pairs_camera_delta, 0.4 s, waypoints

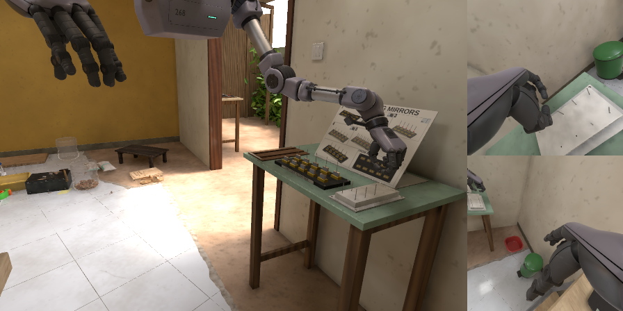R -216 -120 398, 6 89 45, 89 16 -43, 96, tips 15 -12 123, 26 105 124, 5 106 125, -16 106 122, -40 102 103. L 449 53 833, -1 95 30, -33 -28 90, 3, tips 15 -33 109, 22 -60 109, 5 -44 74, -11 -40 66, -27 -38 60. Base. Camera 384, 1 -95 -30

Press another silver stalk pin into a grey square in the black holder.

R: position x=-1 y=+1 z=+2 thumb thumb_x=+0 thumb_y=+0 thumb_z=+0 | L: position x=-1 y=+0 z=+3 rotation rx=+0.1 ry=+0.0 rz=+0.0 grip=-1 thumb thumb_x=+0 thumb_y=+0 thumb_z=+0 index index_x=+0 index_y=+0 index_z=+0 middle middle_x=+0 middle_y=+0 middle_z=+0 ring ring_x=+0 ring_y=+0 ring_z=+0 little little_x=+0 little_y=+0 little_z=+1 | base forward=-3 left=+0 turn_left=+0.0
